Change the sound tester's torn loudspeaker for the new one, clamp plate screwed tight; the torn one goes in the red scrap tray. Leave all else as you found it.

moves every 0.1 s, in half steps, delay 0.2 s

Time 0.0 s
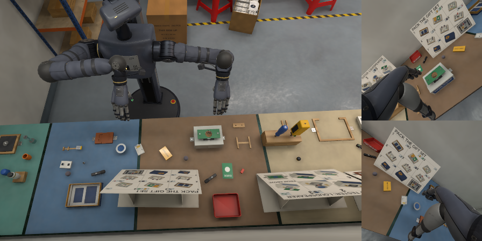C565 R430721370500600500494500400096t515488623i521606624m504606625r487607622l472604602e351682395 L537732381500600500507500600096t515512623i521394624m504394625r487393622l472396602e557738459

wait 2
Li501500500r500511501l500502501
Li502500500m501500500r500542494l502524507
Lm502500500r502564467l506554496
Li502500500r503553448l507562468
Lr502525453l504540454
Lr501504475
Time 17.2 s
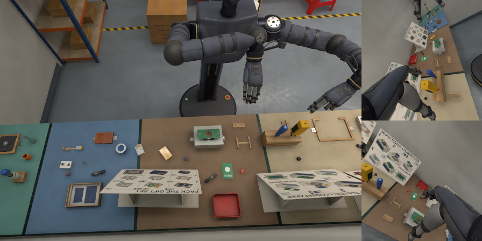C565 R571695376500600500503500400096t515488623i521606624m504606625r487607622l472604602e489655393 L653712365499600501588500548096t515512623i524395624m506394625r490460566l478461560e686699442

hold
hold
L499500499500502500500t500499500i500501500m500501500
L493502493500508500500t500491501i500512501m500509500
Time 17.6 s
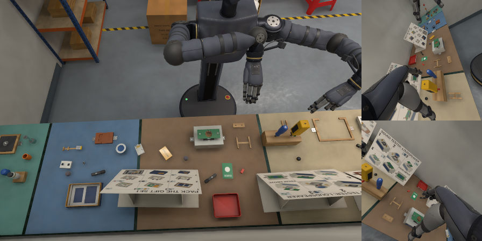C565 R571695376500600500503500400096t515488623i521606624m504606625r487607622l472604602e489655393 L653711365500600500588500547096t515512623i524395624m506394625r490460566l478461560e686698442

L488502487500514500500t500489501i500515501m500512500
L481504477500522500500t500486501i500513500m500512500
L477506469500530500500t500495500i500504500m500505500
L475506466500534500500t500495500i500502500m500505500
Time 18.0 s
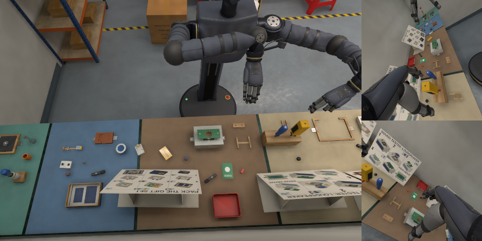C565 R571695376500600500503500400096t515488623i521606624m504606625r487607622l472604602e489655393 L651712363500600500591500540083t515503624i524407625m506403625r490460566l478461560e685698439

L475506466500532500500t500496500i500502500m500502500
L474506469500532500500t500489501i500506501m500505500r500499498l501500498
L477506472500530500500t500496500i500501500m500501500r500499500l501500500
L483504478499522499500t500501500i500498500m500501500
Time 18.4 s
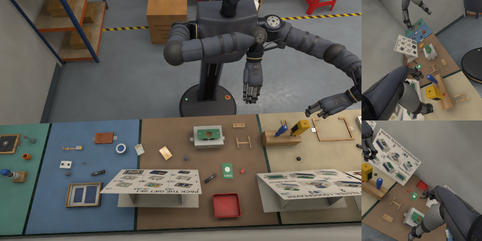C565 R571695375500600500503500400096t515488623i521606624m504606625r487607622l472604602e489655393 L646713355500600500598500517071t515496624i524411625m506409625r490460566l478461560e679699427

L489502485499514499500r500500501l500500501
L495500494500508500500
hold
hold
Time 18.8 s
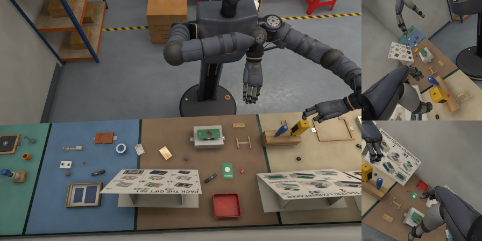C565 R571695375500600500503500400096t515488623i521606624m504606625r487607622l472604602e489655393 L643714351500600500600500502069t515495625i524411625m506410625r490459566l479461560e674699418

L500500500
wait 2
L501524501
L501550501
L501566501500498500500e515520522
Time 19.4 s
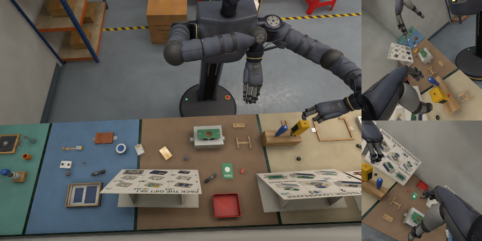C565 R571695375500600500503500400096t515488623i521606624m504606625r487607622l472604602e489655393 L643714351500600500600500502070t515495625i524411625m506410625r490460566l479461560e673699417

L500568503e513522520
L500562503
L499556501
L500554500
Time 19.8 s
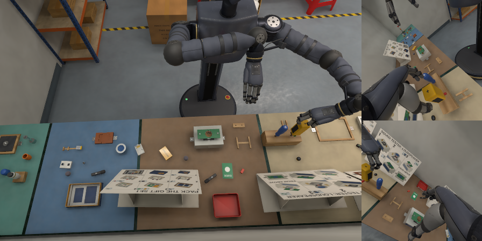C565 R571695375500600500503500400096t515488623i521606624m504606625r487607622l472604602e489655393 L643728351500600500600500502070t515495625i524410625m506410625r490460566l479461560e675703421

L500554500
L500550500
L500542500
L500522500
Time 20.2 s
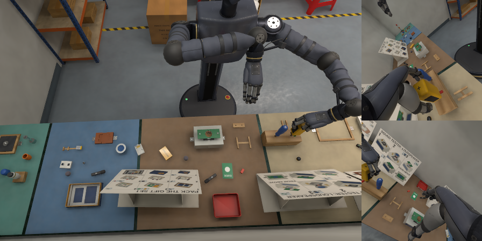C565 R571695375500600500503500400096t515488623i521606624m504606625r487607622l472604602e489655393 L643740351500600500600500502070t515495625i524410625m506410625r490460566l479461560e676708423

L499508501
hold
Lt500492500i500508500m500508500
L501500501t500489500i500512500m500512500
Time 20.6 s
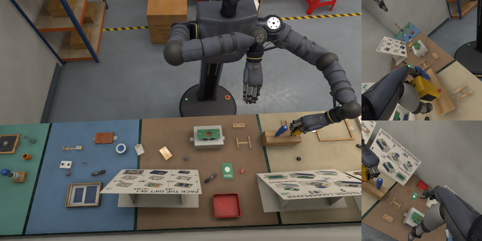C565 R571695375500600500503500400096t515488623i521606624m504606625r487607622l472604602e489655393 L643744351500600500600500502070t515495625i524410625m506410625r490460566l479461560e676711424

Lt500489500i500512500m500512500
Lt500490500i500512500m501512500
Lt500490500i500512500m501512500
Lt500491500i500512500m500512500
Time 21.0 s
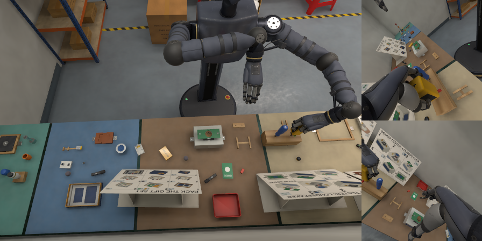C565 R571695375500600500503500400096t515488623i521606624m504606625r487607622l472604602e489655393 L643744351500600500600500502048t515485625i524422626m506422625r490460566l479461560e676711424

Lt500501500i500501500m500501500
Lt501487497i499506498m499505497r500500499l500500499
Lt502473492i498512496m499511495r500500497l501500497
Lt503464488i498517495m499516493
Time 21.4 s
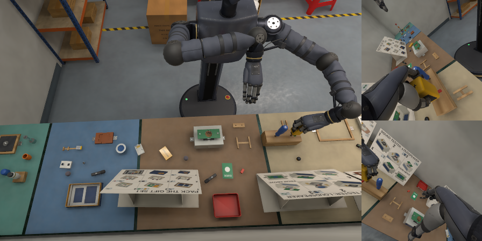C565 R571695375500600500503500400096t515488623i521606624m504606625r487607622l472604602e489655393 L643744351500600500600500503039t515482625i524428626m507428626r490460566l479461560e676711424

Lt503466489r500500497
Lt503468490i498518496m500517495r500500497l501500497
Lt502475493i498514496m500513496
Li498514497r500500497
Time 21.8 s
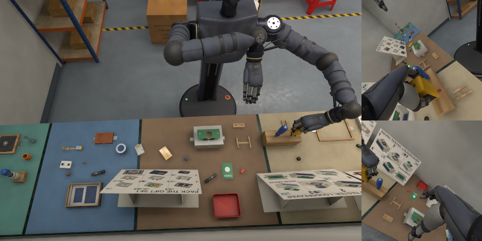C565 R571695375500600500503500400096t515488623i521606624m504606625r487607622l472604602e489655393 L643745351500600500600500503036t515480624i524429625m506429625r490460563l479461557e676711424

Lr500500497l500500498
Ll500500498
Ri501500500r500492501l500499501
Ri502500500m501500500r500462496l502480507 Lr500499497l500499498
Rm502500500r502437471l505448499
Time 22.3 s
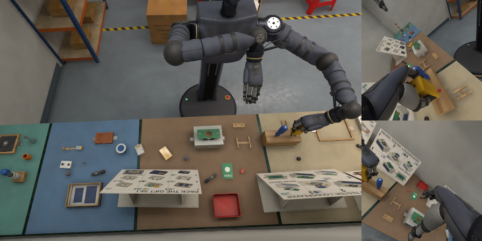C565 R571695375500600500503500400096t515488623i521606624m504606625r487607622l472604602e489655393 L643745351500600500600500502036t516480624i523429626m506429625r490460559l479461553e676711424

Ri502500500m502500500r502445450l507437472
Rr502471450l505457452
Rr501494471 Lt501474493r499499499l500499499
Rl500500480
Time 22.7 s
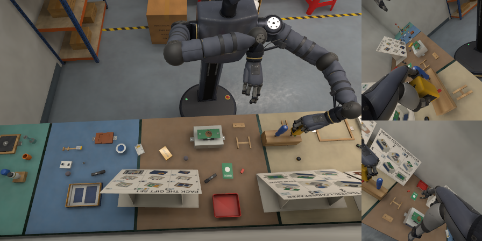C565 R571695375500600500503500400096t515488623i523605624m506606625r489546596l476554602e489655393 L643745351500600500600500502036t515480624i523429626m506429625r490459557l479460552e676711424

Rr501501497
Rl501500498
R501502501501502499500
R506506503503502494500
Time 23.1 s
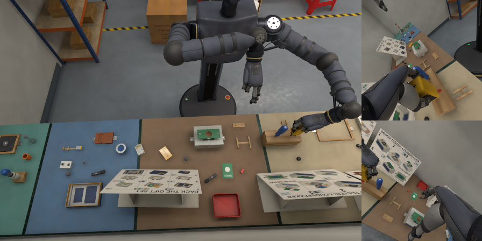C565 R571695375500600500503500400096t515488623i524605624m506606625r490540567l478539561e489655393 L643745351500600500600500502036t515480624i523429626m506429625r490458556l478459551e676711424

R510510505506504489500e496504498
R513512505508508485500e496504498
R517514506511510482500e494506497
R521518511514512477500e495512494
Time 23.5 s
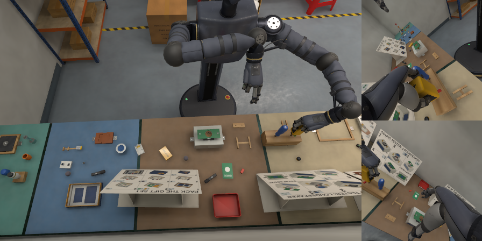C565 R572696376504600503501502400096t515488623i524605624m506606625r491541566l479539560e489656393 L643745351500600500600500503036t515480624i523429626m506429625r490458556l478459551e676711424

R525520512517516474500e495512494
R526522514520518471500e492512494
R529522514524522467500e489514494
R532524517530526464500e489516494
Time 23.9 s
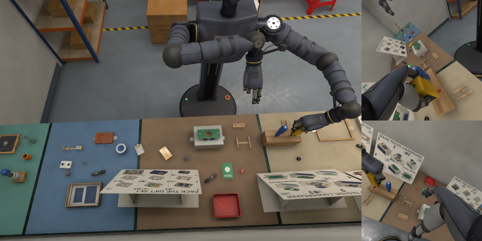C565 R577700378521597511493513401096t515488623i524605624m506606625r491541566l479539560e488658392 L643745351500600500600500503036t515480624i523429626m506429625r490458556l478459551e676711424

R533522521533528462500e490520493
R534520523537532460500e489522491
R534518523543536461500e488522492
R534516523548540461500e488522492
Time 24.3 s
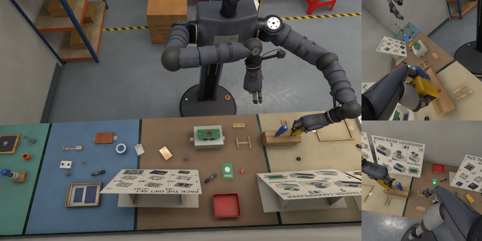C565 R585705383548584524481536409096t515488623i524605624m506606625r491541566l479539560e486661390 L643745351500600500600500502036t515480624i523429626m506429625r490458556l478459551e676711424

R534514523554544461500e488524492
R533512521558546463500e488526492
R529510520564550463500e485528492
R526504517571552465500e483528494
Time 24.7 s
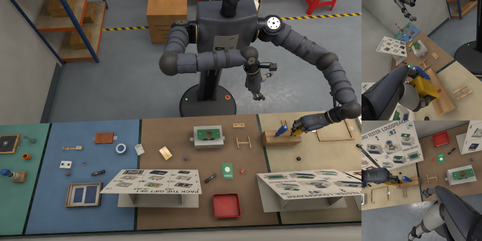C565 R594707388577556530473572435096t515488623i524605624m506606625r491541566l479539560e484666389 L643745351500600500600500502036t515480624i523429626m506429625r490458556l478459551e676711424

R523504514576552468500e483530494
R522504509581554469500e483530494
R517502504586556472500e483532494
R513502502590554474500e482534495
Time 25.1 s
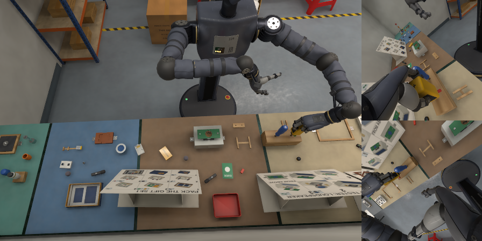C565 R601707391597520516481598491096t515488623i524605624m506606625r491541566l479539560e481672387 L643745351500600500600500502036t515480624i523429626m506429625r490458556l478459551e676711424

R510502499594552476500e483532496
R506504492599552477500e483536496
R503506489600550479500
R500508489603546479500
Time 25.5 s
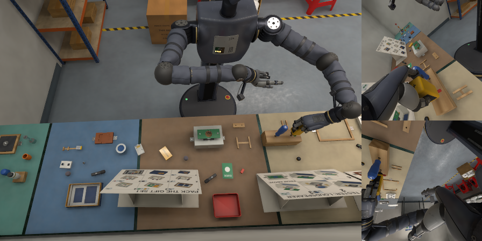C565 R605707390598502481509582557096t515488623i524605624m506606625r491541566l479539560e478678386 L643745351500600500600500502036t515480624i523429626m506429625r490458556l478459551e676711424

R496508484604544477500
R492510480604542477500
R491512478604540477500
R488512475601538477500e483538502
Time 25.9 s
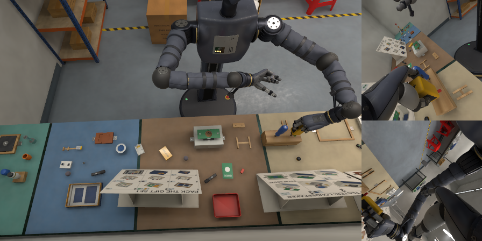C565 R605709386587515452545518588096t515488623i524605624m506606625r491541566l479539560e474685386 L643745351500600500600500502036t515480624i523429626m506429625r490458556l478459551e676711424

R485514475599536474500e484526504
R483514472596534471500e486524502 Le501496501
R480516469593532471500e484528504
R479518468589530470500e487524504 Lr500499499l500499500
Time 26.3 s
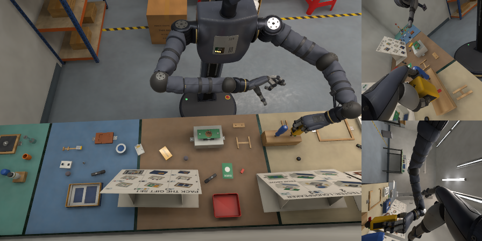C565 R602713380577541450564449557096t515488623i524605624m506606625r491541566l479539560e471693386 L643745351500600500600500502036t515480624i523429626m506429625r490458556l478459551e676711424

R476522468583530469500e490524504 Lt502474493
R473520465578530469500e488524505 Lm499512496
R470522465574530468500e488522505 Lr500499500
R469522469565528467500e491520505
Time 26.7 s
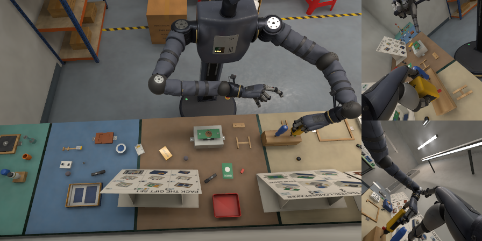C565 R597717374577553465555417495096t515488623i524605624m506606625r491541566l479539560e468698387 L643745351500600500600500503036t515480624i523429626m506429625r490457556l478458551e676711424

R467526470559526470500e491518505
R467524470555526471500e494518505
R469524472548526472500e493516504
R470524476542524475500e496516504
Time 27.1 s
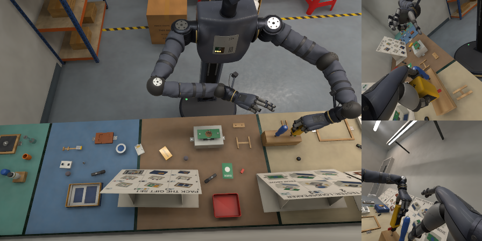C565 R591722367583549475529423443096t515488623i524605624m506606625r491541566l479539560e465703388 L643744351500600500600500502036t515480624i523429626m506429625r490457556l478458551e676710424

R471522480536520477500e493510504
R474520483531518480500e496512504
R475518485525516483500e496510504
R478514488520514484500e497506503
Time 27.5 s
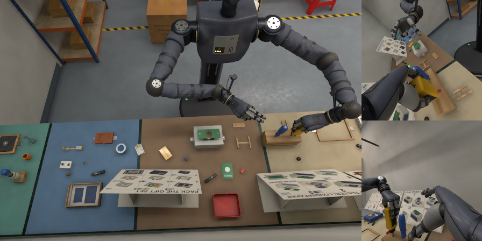C565 R584727361588541475503443418096t515488623i524605624m506606625r491541566l479539560e463706389 L643745351500600500600500502036t515480624i523429626m506429625r490457556l478458551e676710424

R483512491516512488500e499506501
R490510495510508493500e500504500
R494504497506504497500
R497502500503502497500
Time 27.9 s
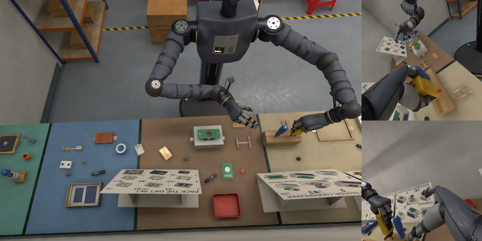C565 R580730358589535472488458410096t515488623i524605624m506606625r491541566l479539560e462708390 L643745351500600500600500502036t515480624i523429626m506429625r490457556l478458551e676710424

hold
R500500500500500500500
R500498500
L500498500
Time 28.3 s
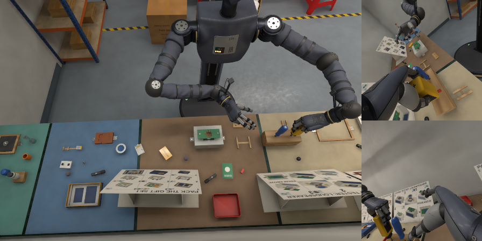C565 R579731358590534471485461409096t515488623i524605624m506606625r491541566l479539560e462709390 L643744351500600500600500502036t515480624i523429626m506429625r490457556l478458551e676710424

L500480500
L500454500
L499422501t503471492i499516496m500514496
L497402503t503467490i499518495m500516495
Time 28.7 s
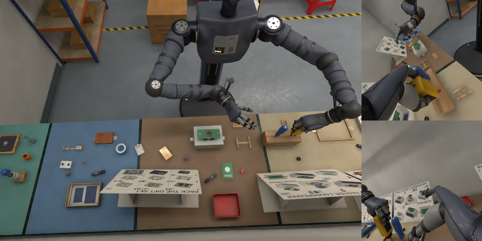C565 R579731358589534471485461409096t515488623i524605624m506606625r491541566l479539560e462709390 L643744351500600500600500502036t515480624i523429626m506429625r490457556l478458551e676710424

L482402513500502500500t503464488i498519495m500518494e499462493
L462416530500504500500i498519494
L441446549501506499500
L425472561500506500500
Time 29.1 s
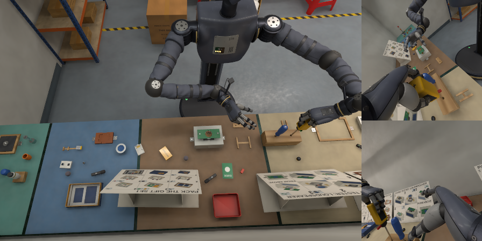C565 R579731358589534471485460409096t515488623i524605624m506606625r491541566l479539560e462709390 L642725352499600500600501502036t515480624i524429626m506429626r490457556l478458551e676704422

L413488556500508500500
L405490544500510500500
L400490519501510501500
L397488491501510501500t505464487i497518495e458494443
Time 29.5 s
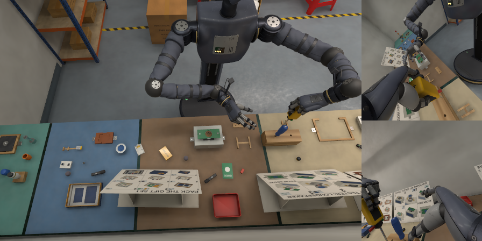C565 R579731358589534471485460409096t515488623i524605624m506606625r491541566l479539560e462709390 L627718363500600500600500497036t514480624i525430625m507429626r490457556l478458551e678703424

L402488468500510500500
L413490455500508500500
L431492460501506501500
L452494471499506501500
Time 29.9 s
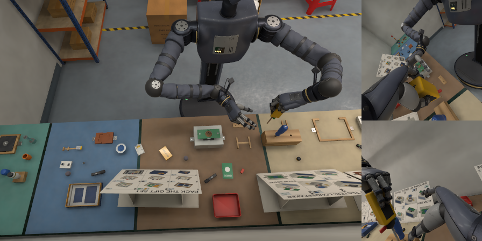C565 R579731358589534471485460409096t515488623i524605624m506606625r491541566l479539560e462709390 L605716362500600500599500489036t515480624i524429626m507429626r490457556l478458551e669702413

L475494485
hold
hold
hold
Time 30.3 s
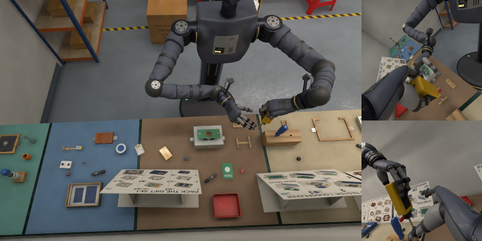C565 R579731358589534471485461409096t515488623i524605624m506606625r491541566l479539560e462709390 L594715356500600500599500485036t515480624i524429626m507429626r490457556l478458551e660701404

hold
R518500499497500500500t500502501i500496501m500498500e519518497
R540498499t500510501i500492501m500489500e534534493
R551498496497502500500t500511501e544542492
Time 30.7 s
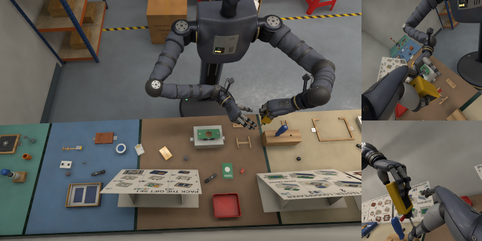C565 R579731358589534471485461409096t515488623i524605624m506606625r491541566l479539560e462709390 L594715356500600500599500485036t515480624i524429626m507429626r490457556l478458551e660701404

R551500494497502500500t500507501i500495500m500495500e546542493
R543500493i500499500m500499500e538538497
R533498494t500507501i500496501m500496500r500500499l500500499e530538503
R518498499t500501500i500498500m500498500r499500500
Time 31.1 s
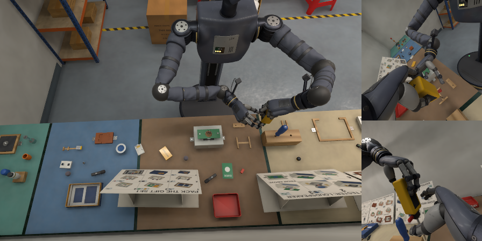C565 R589731357589533469485459410084t515498624i524597625m506596625r491541566l479539560e471716389 L594715356500600500599500485036t515480624i524429626m507429626r490457556l478458551e660701404

Rt500507501i500496501m500497500r500500499
Rt500497499i500500499m500501500r500500501
Rt500501499i500498499m500496500
Rt500507499i500491499m500488500l500500501
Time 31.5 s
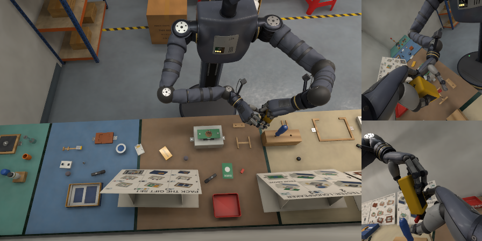C565 R593730356589533469485458410078t515501625i524594626m506594625r490540566l479539559e475721389 L594715356500600500599500485036t515480624i524429626m507429626r490457556l478458551e660701404

Rt500511500i500488500
R500498500t500512500i500487500m500488500
Rt500511500i500489500
Rt500498500i500501500m500495500
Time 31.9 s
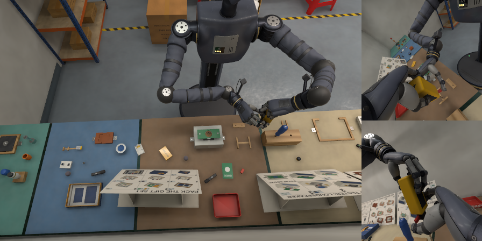C565 R593731356589533469485458410063t515507624i524586625m506585625r490540567l479539560e475721389 L594715356500600500599500485036t515480624i524429626m507429626r490457556l478458551e660701404

Rt500499500i500499500m500499500r500500499
Rt501513499i499493500m500495499r500500498l500500498
Rt502528496i499486499m500489497r500500497
Rt502537491i499481497m500484495r500500497l501500497
